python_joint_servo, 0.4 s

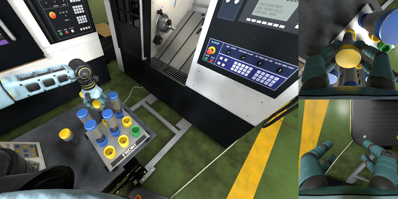R joints 8 15 -114 31 7 -14 17, 87 -234 509, 0 0 -100, 0 100 0, 63, tips 19 -40 131, 19 40 131, -19 40 131, -19 -40 131. L joints 79 80 -90 107 -95 81 -48, 426 396 1014, 1 1 -100, 26 -97 -1, 27, tips 20 21 129, 19 -22 130, -19 -24 131, -19 24 131. Torso joints 812. Base. Head 17 49. Camera 127 25 1509, 63 19 -75, 30 -96 0
right.servo_j([0.144, 0.261, -1.988, 0.547, 0.114, -0.253, 0.292])
right.gripper.move(0.063)
right.move_thumb(0.019, -0.040, 0.131)
right.move_index(0.019, 0.040, 0.131)
right.move_middle(-0.019, 0.040, 0.131)
right.move_ring(-0.019, -0.040, 0.131)
left.servo_j([1.386, 1.404, -1.565, 1.861, -1.663, 1.408, -0.842])
left.gripper.move(0.027)
left.move_thumb(0.020, 0.021, 0.129)
left.move_index(0.019, -0.022, 0.130)
left.move_middle(-0.019, -0.024, 0.131)
left.move_ring(-0.019, 0.024, 0.131)
torso.move(0.812)
base.move(0.000, 0.000, 0.000)
head.move(0.300, 0.850)

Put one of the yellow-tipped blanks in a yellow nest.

right.servo_j([0.142, 0.259, -1.987, 0.543, 0.110, -0.250, 0.294])
right.move_thumb(0.019, -0.039, 0.131)
left.servo_j([1.360, 1.395, -1.574, 1.871, -1.671, 1.375, -0.821])
left.gripper.move(0.012)
left.move_thumb(0.019, 0.000, 0.121)
left.move_index(0.019, 0.013, 0.111)
left.move_middle(-0.018, 0.014, 0.111)
left.move_ring(-0.018, -0.013, 0.111)
